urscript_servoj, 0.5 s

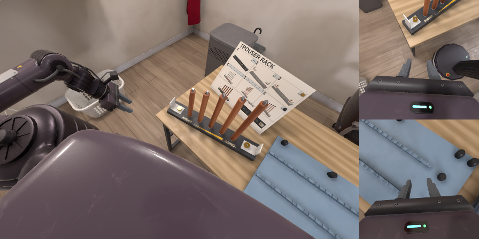R joints 50 88 -100 49 -20 51 52, 338 -708 78, 44 24 -86, 48 -88 1, 41. L joints 101 125 -108 124 -65 12 45, 299 415 191, 35 -36 -86, -71 -71 0, 41. Torso joints 719. Base. Head 31 60. Camera 105 38 694, 43 26 -87, 51 -86 0
servoj([0.8780, 1.5282, -1.7463, 0.8627, -0.3533, 0.8847, 0.9120]) # right
rq_move(159) # right
servoj([1.7563, 2.1882, -1.8801, 2.1694, -1.1374, 0.2016, 0.7836]) # left
rq_move(160) # left
set_torso([0.719])
set_base([0.000, 0.000, 0.0000])
set_head([0.5406, 1.0478])

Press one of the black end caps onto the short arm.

servoj([0.8858, 1.5581, -1.7412, 0.9079, -0.3628, 0.8633, 0.9028]) # right
servoj([1.7527, 2.1995, -1.8788, 2.1595, -1.1380, 0.2122, 0.7636]) # left
set_base([0.056, -0.060, 0.0013])
set_head([0.5389, 1.0478])
